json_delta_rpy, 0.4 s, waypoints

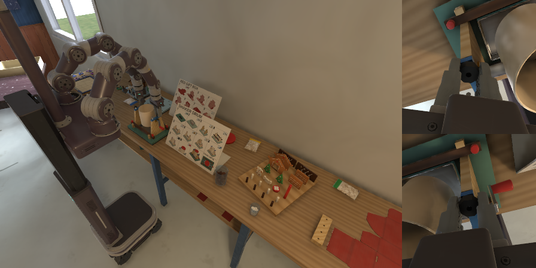R 470 -34 177, 0 0 -100, -12 -99 0, 23. L 472 155 177, -1 1 -100, -53 -85 0, 23. Base. Camera -210 -1006 993, 57 49 -65, 66 -76 0

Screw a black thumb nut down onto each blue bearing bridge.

{"right": {"position": {"x": 1.1, "y": -0.9, "z": 0.4}, "rotation": {"roll": -0.1, "pitch": 0.0, "yaw": -53.7}, "grip": 0.17}, "left": {"position": {"x": -0.6, "y": -0.2, "z": 0.0}, "rotation": {"roll": -0.8, "pitch": 0.0, "yaw": -53.4}, "grip": 0.18}, "base": {"forward": 0.0, "left": 0.3, "turn_left": 0.0}}
